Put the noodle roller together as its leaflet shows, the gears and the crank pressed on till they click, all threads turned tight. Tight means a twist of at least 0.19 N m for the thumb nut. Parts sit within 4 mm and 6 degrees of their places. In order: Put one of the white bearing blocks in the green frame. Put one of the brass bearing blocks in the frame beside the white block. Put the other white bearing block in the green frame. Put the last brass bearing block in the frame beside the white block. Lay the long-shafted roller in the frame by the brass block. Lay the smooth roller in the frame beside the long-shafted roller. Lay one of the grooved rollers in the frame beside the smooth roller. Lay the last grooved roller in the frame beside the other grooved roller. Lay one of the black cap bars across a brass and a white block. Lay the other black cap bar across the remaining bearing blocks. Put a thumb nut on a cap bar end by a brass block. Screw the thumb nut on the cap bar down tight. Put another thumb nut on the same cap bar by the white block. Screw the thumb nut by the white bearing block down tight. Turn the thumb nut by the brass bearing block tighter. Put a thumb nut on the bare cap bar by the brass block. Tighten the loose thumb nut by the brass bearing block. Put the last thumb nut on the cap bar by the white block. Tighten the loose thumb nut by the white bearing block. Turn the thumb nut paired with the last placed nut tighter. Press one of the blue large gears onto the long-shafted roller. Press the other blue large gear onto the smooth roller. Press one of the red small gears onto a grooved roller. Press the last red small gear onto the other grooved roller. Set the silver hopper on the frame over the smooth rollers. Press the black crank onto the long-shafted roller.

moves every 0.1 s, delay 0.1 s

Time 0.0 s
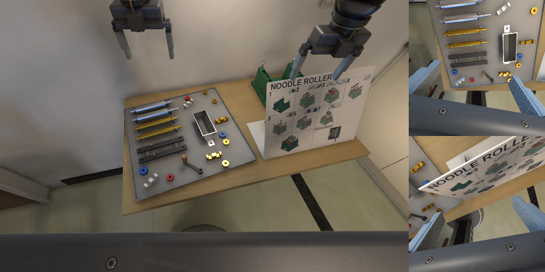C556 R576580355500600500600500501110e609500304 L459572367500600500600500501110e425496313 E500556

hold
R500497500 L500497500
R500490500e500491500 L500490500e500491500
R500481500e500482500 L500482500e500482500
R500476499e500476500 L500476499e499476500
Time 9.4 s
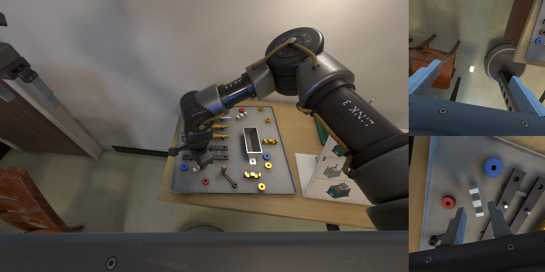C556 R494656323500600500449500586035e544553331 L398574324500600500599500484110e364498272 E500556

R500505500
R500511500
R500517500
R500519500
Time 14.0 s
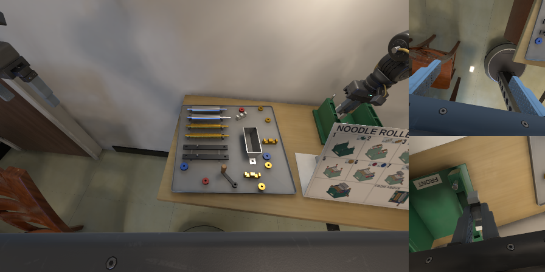C556 R636631369487599505402486516014e629543307 L398574324500600500599500484110e364498272 E500556

R509518503
R502512501500499499500
hold
R499500500
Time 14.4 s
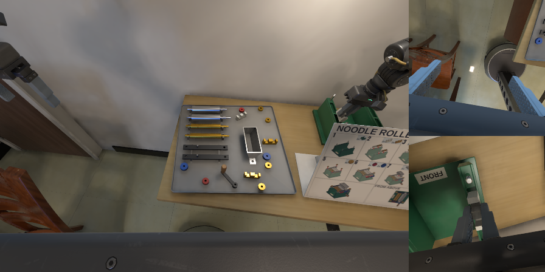C556 R640637371487599505402487513014e625549311 L398574323500600500599500484110e363498272 E500556

hold
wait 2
R500501500
R501503500
R501505499500501500500
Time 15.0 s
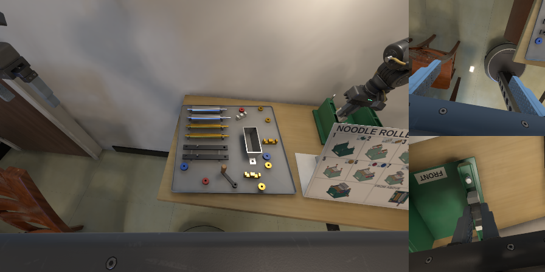C556 R640637371488599505402487513014e625549311 L398574324500600500599500484110e363498272 E500556

R500506499
R500505500
R500503500
R500502500
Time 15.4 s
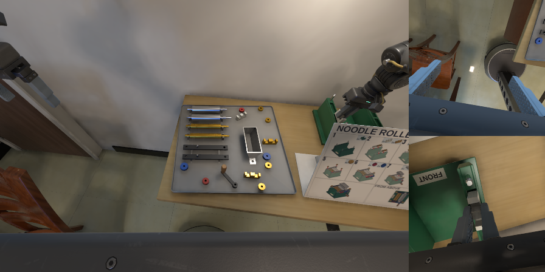C556 R640639371488599506402487514014e625550311 L398574324500600500599500484110e364498272 E500556

R501501498
R502500497
R502500497499500498500
R501501499497500495500
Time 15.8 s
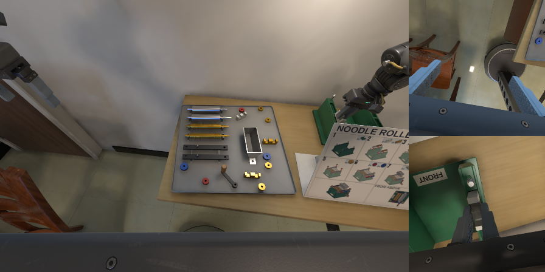C556 R640640370488599506402487514014e626551310 L398574323500600500599500484110e364498272 E500556

R500502499496500492500
R500503500496500491500e489503509
R500503500497500493500
R500504501
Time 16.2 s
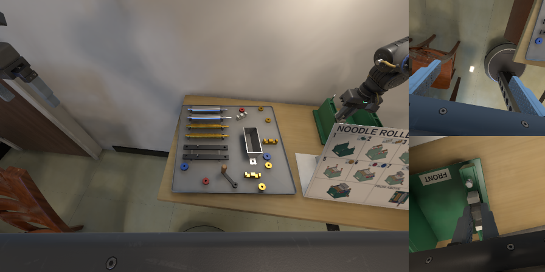C556 R640640370497600502401497514014e623551313 L398574323500600500599500484110e364498272 E500556

R500505501
R500505501
R500504501
hold
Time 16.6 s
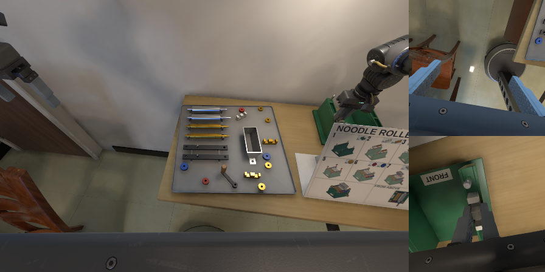C556 R640642370499600500401499514014e620552315 L398574324500600500599500484110e364498272 E500556

hold
R500501500
hold
R500501500500500500513
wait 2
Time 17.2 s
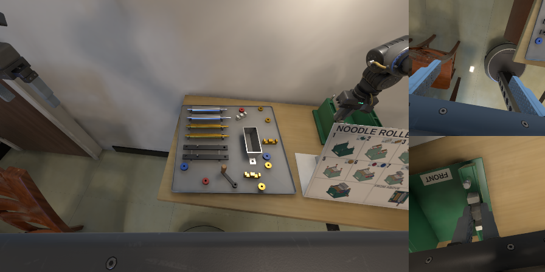C556 R640643371500600500401500514014e620553315 L398574324500600500599500484110e364498272 E500556

hold
hold
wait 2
R499498500
R499491500
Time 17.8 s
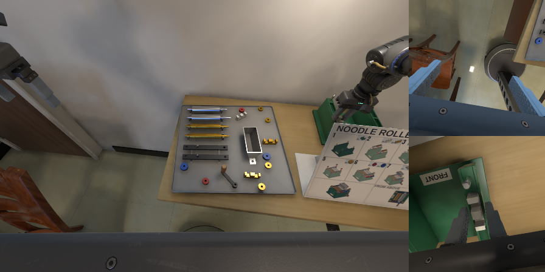C556 R640643371500600500401500514027e620553315 L398574324500600500599500484110e364498272 E500556

R498484499
R491482498500502500500
R480486496500503500500
R466494494500505500500
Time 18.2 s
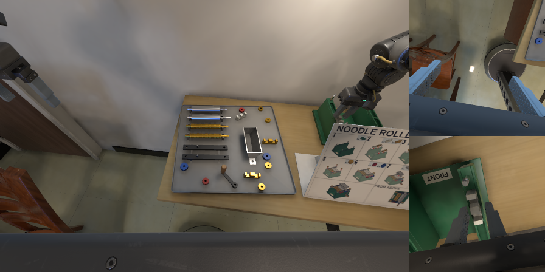C556 R638638370500600500401500515027e622549313 L398574323500600500599500484110e363498272 E500556

R453502493499507500503
R443507491499508500500
R438508491500509500500
R437508488500511500500
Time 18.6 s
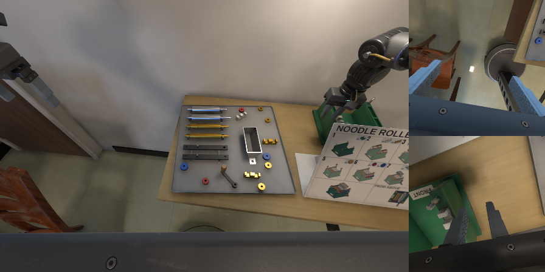C556 R621638368500600500403500523030e625547311 L398574324500600500599500484110e363498272 E500556

R436508484500513500500e494505506
R438508480500516501500e492504507 Le500500499
R440509475500520501503e490503508 Le500500500
R443509470500524501500e491504508
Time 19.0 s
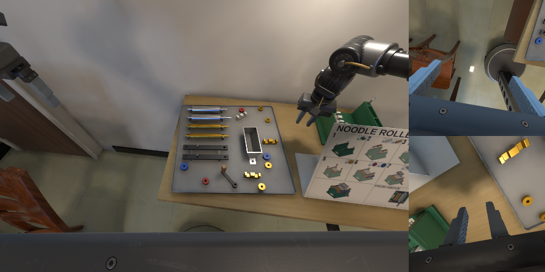C556 R596641361501600500408500540030e623549312 L398574323500600500599500484110e364498272 E500556

R446509465500528500500
R449508460500532501500e488505509 Le501500500
R452509456499534501500e486505511
R455508454499537501500e484507511
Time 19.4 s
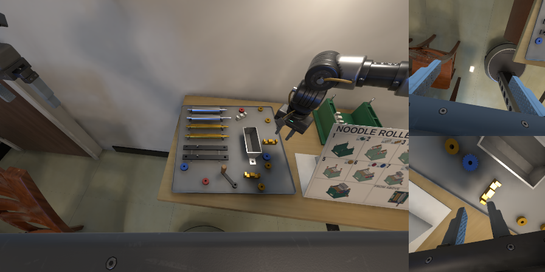C556 R573645347500600501430500571033e619551316 L398574323500600500599500484110e364498272 E500556

R457508451499538500500e478509514
R459507452500538500500e473507516
R460508455500536500500e467502519
R466511462500531501500e466504517
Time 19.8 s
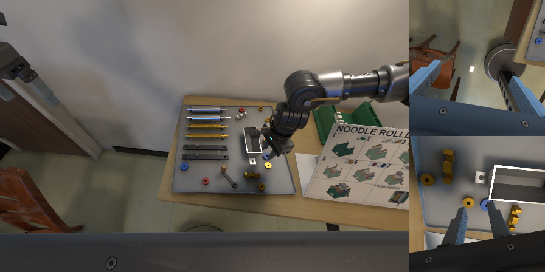C556 R556648328500600500473500596033e610554321 L398574324500600500599500484110e364498272 E500556

R476514472499523500500e472508513
R487518483499514500500
R495517493
R500513498
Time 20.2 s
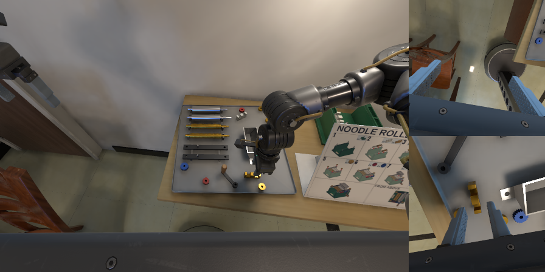C556 R546653316500600500507500600033e599557327 L398574324500600500599500484110e364498272 E500556

hold
R500500500
hold
hold
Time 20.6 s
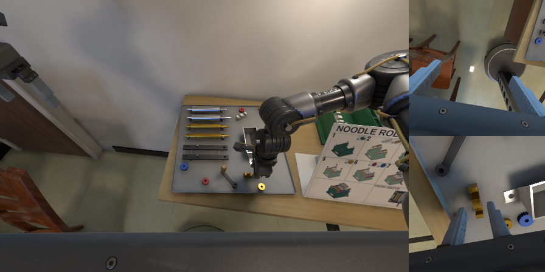C556 R545656316500600500508500600033e598560326 L398574323500600500599500484110e363498272 E500556

R500505500
R501511500
R501517500
R500518501
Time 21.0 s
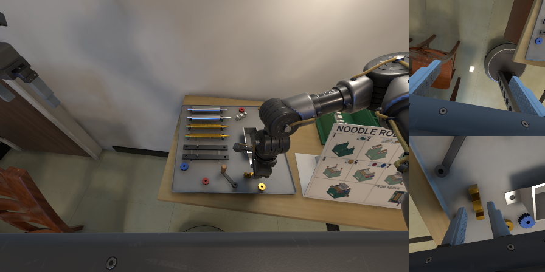C556 R545658316500600500508500600033e598562326 L398574324500600500599500484110e364498272 E500556

R500517500
R500513500
hold
R500502500
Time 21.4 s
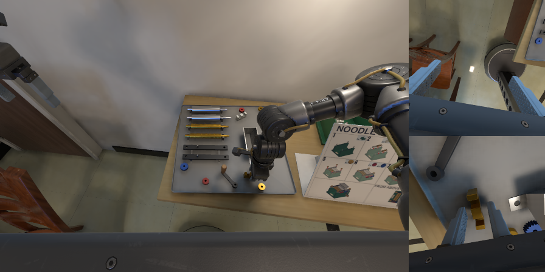C556 R545665316500600500508500600033e598567325 L398574323500600500599500484110e364498272 E500556

hold
R500500499500500500467
hold
hold
hold
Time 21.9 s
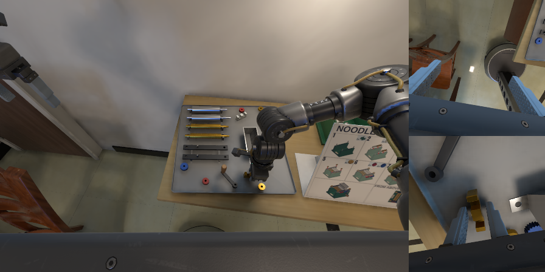C556 R545665316500600500508500600022e598568325 L398574324500600500599500484110e364498272 E500556

hold
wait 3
R500491500
R502482501500501500500
R507471507500505501500
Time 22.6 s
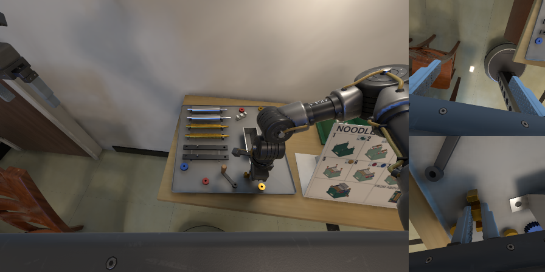C556 R545665315500600500508500600014e598567325 L398574323500600500599500484110e364498272 E500556

R514464513500509501500
R525461522500516502500e530463488
R534461528500521502500e539463481
R539461533500525502500
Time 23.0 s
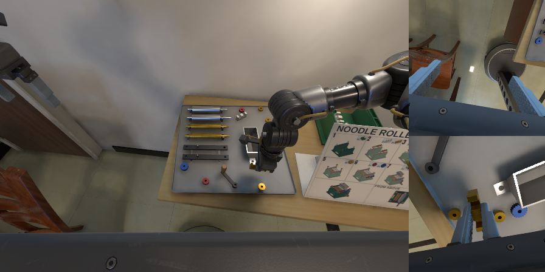C556 R551651320499600500520500598015e606555323 L398573324500600500599500484110e364498272 E500556

R539462534500525502500
R539462534500525502500
R538461534500525502500
R539461534500525502500e520472479
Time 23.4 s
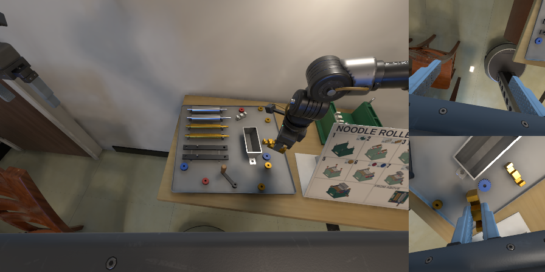C556 R566636334496600501552502585015e621544314 L398574324500600500599500484110e363498272 E500556

R539462533499525502500e514470482
R539461533499525502500e511474484
R539461534499525502500e505474488
R538461534499525502500e500475492
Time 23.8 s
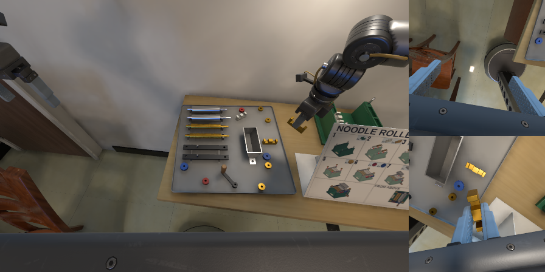C556 R582620348493600501578505562015e628533306 L398574323500600500599500484110e364498272 E500556

R539461534499525502500e496477496
R538462533499525502500e491477500
R539461534498525503500e485478505
R535465531498522502500e481483509
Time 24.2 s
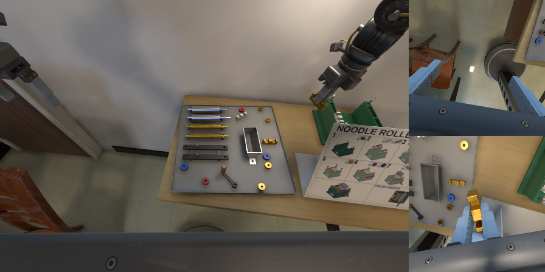C556 R598605362489599503595509531015e627524304 L398574324500600500599500484110e364498272 E500556

R530470526498519502500e478486512
R522477520499514501500e479487511
R515484514500510500500e483491510
R507492507500505499500
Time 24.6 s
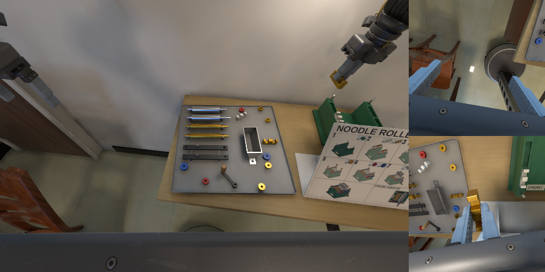C556 R610592373486599503599514504015e619517308 L398574323500600500599500484110e364498272 E500556

hold
hold
R500500499
hold
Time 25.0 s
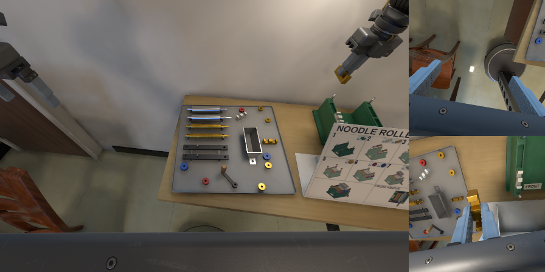C556 R612590375487599504599513499014e616516310 L398574323500600500599500484110e364498272 E500556

B500500497
B500500488
B500500475
R502500499 B500500461
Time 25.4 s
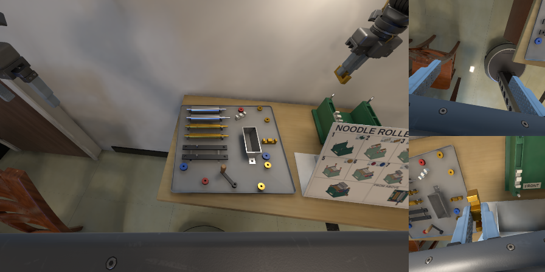C556 R612590374487599504599513499014e617517310 L398574323500600500599500484110e364498272 E500556

L503499500 B500500449
R504500499500501501500 L503499501 B500500439
B500500432
R501499498 L501500500 B500500426
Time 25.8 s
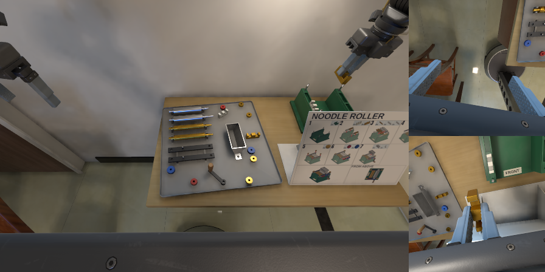C556 R612591374487599504599513499014e617517309 L398574324500600500599500484110e364498272 E500556

B500500424
B500500422
B500500426
B500500430
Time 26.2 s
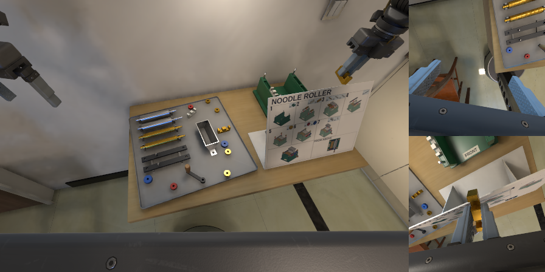C556 R612590374487599504599513498014e617517309 L398574324500600500599500484110e364498273 E500556

B500500435
B500500445
R498498500 L498500499 B500500455
B500500469
